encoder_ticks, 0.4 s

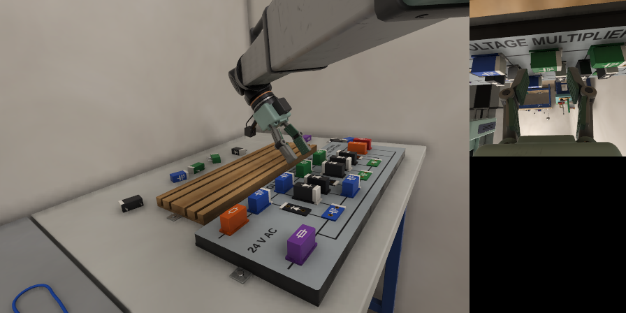R joints 41 82 200 200 -25 -111 -41, 553 -556 69, -61 2 -79, -5 -100 2, 54. Torso joints 702. Base. Camera 279 -12 256, 63 -72 -30, -77 -63 -9
2515,2984,200,200,1767,784,1584,54,702,0,0,2048

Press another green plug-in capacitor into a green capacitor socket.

2548,3036,219,219,2018,839,1980,58,702,0,0,2048
